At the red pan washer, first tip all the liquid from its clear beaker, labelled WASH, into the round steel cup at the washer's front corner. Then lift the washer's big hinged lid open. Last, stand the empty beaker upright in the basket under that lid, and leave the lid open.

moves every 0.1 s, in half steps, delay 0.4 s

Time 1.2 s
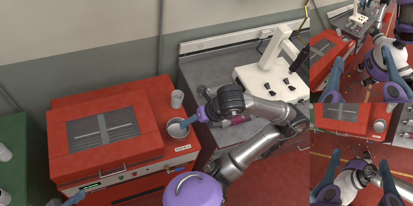C556 R535683350474595518595522520100e615676350 L455681285571547553571460441100e417718206

hold
R498500501
R496500505500494500500
R490498511501488502500
R481496519502480503500
R474496526501472506500e483512545
R466496533502466508500e477518559
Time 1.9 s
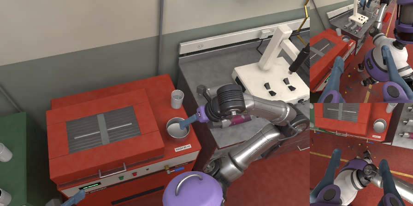C556 R535683350474595518595522521100e614676351 L455681285571547553571460441100e417718206

R461498543502460511500e473524563
R456498551503456512500e470532570
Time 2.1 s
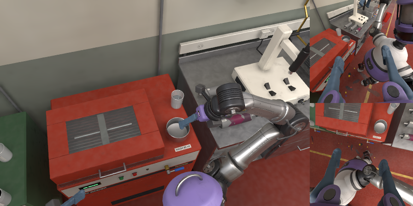C556 R534683351473595517594523525100e614676352 L455681285571547553571460441100e417718206

R454500559503454517500e467542576
R450506568504452521500e467552576
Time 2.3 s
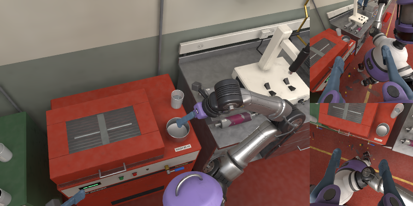C556 R531682353469594515591524535100e612677356 L455681285571547553571460441100e417718206

R450512580506452525500e467564576
R452518590505454527500e468578574
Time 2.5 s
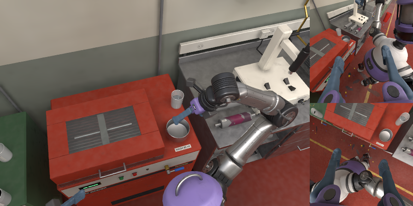C556 R525682359462592509581528551100e608681367 L455681285570547553571460441100e417718206

R457528602507460531500e471590567
R461542613509466534500e478600556
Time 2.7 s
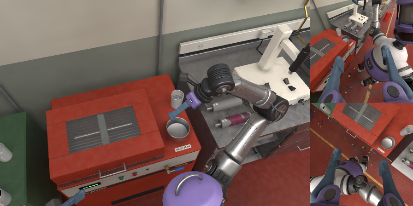C556 R522682364457590505572531562100e606684371 L455681285571547553571460441100e417718206

R472556623512472535500e482608546
R486570630513480532500e492616533
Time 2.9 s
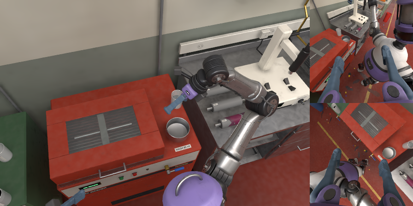C556 R515683375447585495552537577100e600695384 L455681285570547553571460441100e417718206

R501588635516488530500
R515604636517494527500
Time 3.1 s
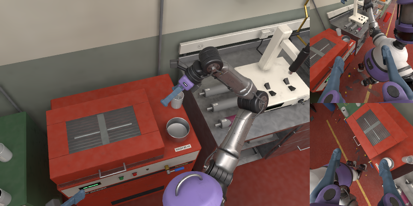C556 R511686384441580490539539583100e599700387 L455681285570547553571460441100e417718206

R534620632518502522500e517614490
R554634626521508515500e528608473
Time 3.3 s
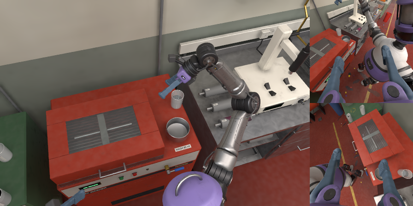C556 R507694401430570485521540589100e597718394 L455681285570547553571460441100e417718206

R573640615522512510500e532598464
R587642599523514503500e536588455
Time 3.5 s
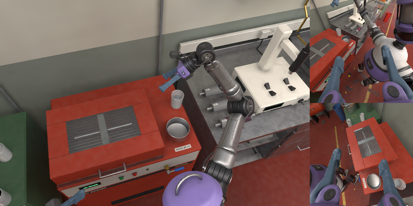C556 R508701412425564486515538591100e597725395 L455681285571547553571460441100e417718206

R600644582521516496500e538576451
R605638564518516491500e536564447
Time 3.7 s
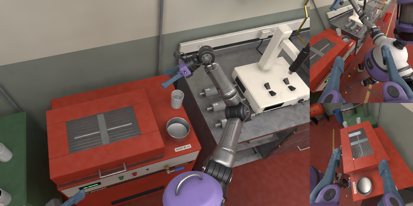C556 R512718430418557491512532594100e600743392 L455681285571547553571460441100e417718206

R606626547517514490500e536550447
R604610532515512486500e532540450
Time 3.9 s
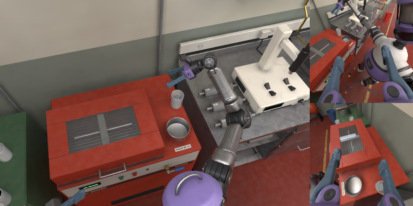C556 R519729440416555497514526595100e602749390 L455681285571547553571460441100e417718206

R595594521512510485500e528532454
R582578511510508487500e525522461
